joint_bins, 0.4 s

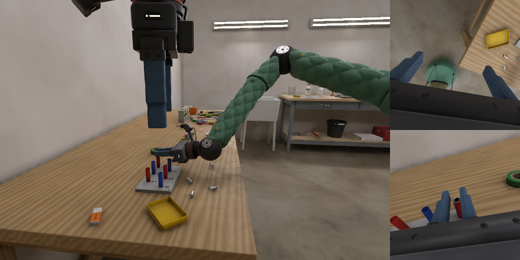R joints -53 127 21 106 -3 -57 -48, 895 -553 76, 92 -34 -18, -34 -94 2, 19. L joints 110 18 -91 80 -72 98 -117, 831 -50 325, 0 0 -100, 0 -100 0, 110. Torso joints 572. Camera 802 251 371, -6 -97 -25, -100 6 0

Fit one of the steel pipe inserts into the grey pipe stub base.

128 128 128 128 128 128 128 0 128 128 128 128 128 128 128 255 128
